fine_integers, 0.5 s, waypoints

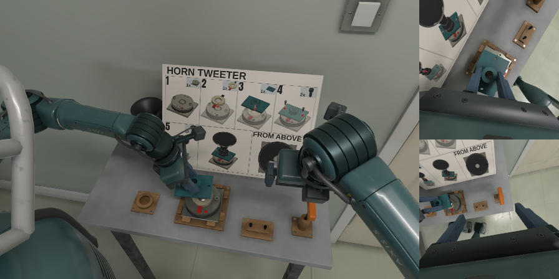R 397 -292 258, 36 8 -93, 25 -97 1, 110. L 414 -45 102, 19 -31 -93, -86 -51 0, 33. Base. Camera 72 -273 709, 60 30 -74, 40 -91 -5
39694,-29171,25845,-30255,-3811,-5846,11000,41429,-4524,10239,25353,-14466,4829,3334,0,0,0

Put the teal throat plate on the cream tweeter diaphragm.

39684,-29142,25857,-30246,-3812,-5848,11000,41251,-6555,8742,24456,-15516,4936,2524,-4,-11,0
